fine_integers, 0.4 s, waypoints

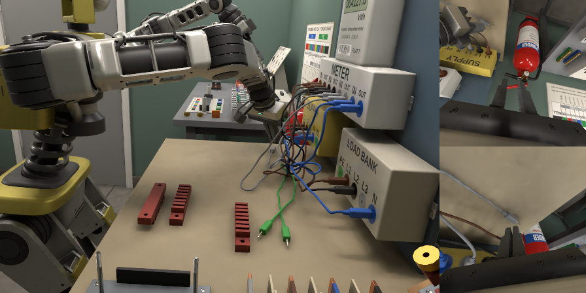R 520 179 48, 37 33 -87, -67 75 0, 3. L 482 327 265, 64 -5 -77, 8 100 0, 22. Base. Camera 306 -764 334, 5 95 -32, 100 -4 4
52025,17862,4832,-9419,24681,2498,291,48202,32703,26547,952,24421,-348,2160,0,0,0

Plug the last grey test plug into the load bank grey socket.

51820,17765,3742,-8969,24818,2376,3391,48212,32703,26549,951,24422,-350,2160,-2,0,0
